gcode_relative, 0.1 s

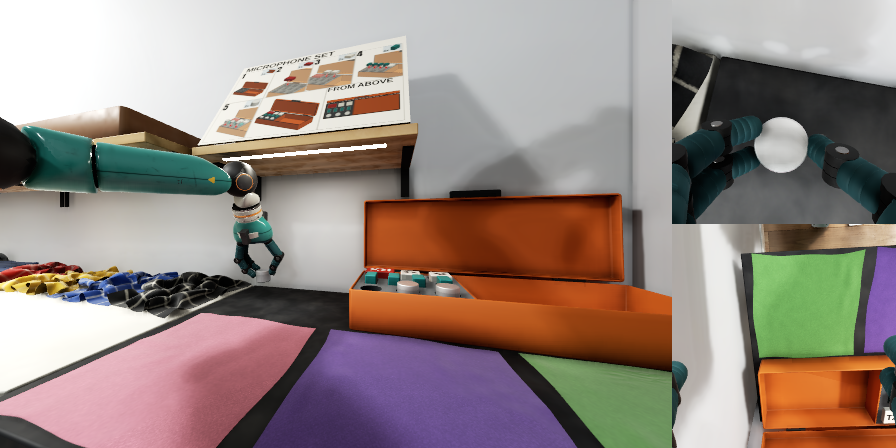R 394 -318 342, 0 0 -100, 0 100 0, 126, tips 0 -75 146, 12 74 147, -12 74 147. L 679 350 67, 46 6 -89, 13 -99 0, 28, tips 0 23 145, 12 -22 146, -12 -23 146. Base. Head 15 0. Camera 177 23 183, 97 26 0, 26 -97 0

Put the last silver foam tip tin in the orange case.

T2 G91 G1 X-9.4 Y-15.2 Z3.6 A0.1 B-0.2 C-0.5 S13.3
